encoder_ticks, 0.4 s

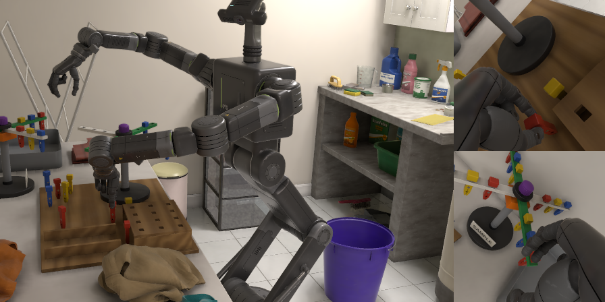R joints 131 68 -121 89 92 -62 20, 528 -435 1124, 0 0 -100, 100 0 0, 44, tips 15 18 124, 24 76 126, 6 76 125, -10 40 66, -22 39 60. L joints 79 17 -89 48 121 -79 -91, 536 68 883, 0 0 -100, 44 90 0, 4, tips 15 -32 125, 15 -60 126, 6 -43 74, -10 -41 66, -21 -39 60. Torso joints 317. Base. Camera 1043 1523 1542, -51 -81 -30, -85 52 4
3539,2822,677,3056,3094,1344,2271,44,15,18,124,24,76,126,6,76,125,-10,40,66,-22,39,60,2950,2238,1036,2594,3423,1152,1009,4,15,-32,125,15,-60,126,6,-43,74,-10,-41,66,-21,-39,60,317,0,0,2048

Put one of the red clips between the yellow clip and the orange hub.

3539,2822,677,3056,3094,1344,2271,44,15,17,125,24,77,126,6,77,125,-10,40,66,-21,39,59,2968,2250,1044,2622,3422,1142,1035,0,17,-50,118,19,-42,119,6,-44,69,-10,-41,61,-20,-40,55,317,0,0,2048
